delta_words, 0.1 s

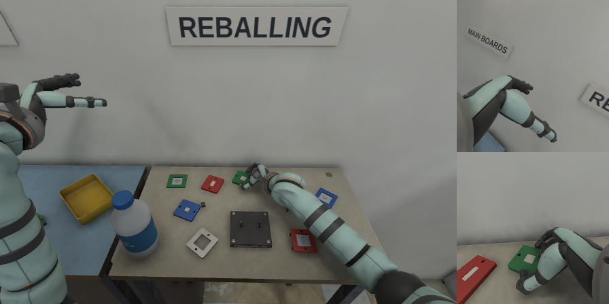R 48 542 515, -73 63 26, 33 0 94, 34, tips 14 6 94, 13 68 92, 5 36 62. L -260 177 388, 62 19 76, 74 17 -65, 81, tips 13 10 103, 18 -89 104, 3 -89 105. Base. Camera 550, 0 64 77, 100 0 0

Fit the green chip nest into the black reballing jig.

R down 1 tipaway 0 close 16t499509497i500495499m500500497 L right 0 tipaway 0 B500500500
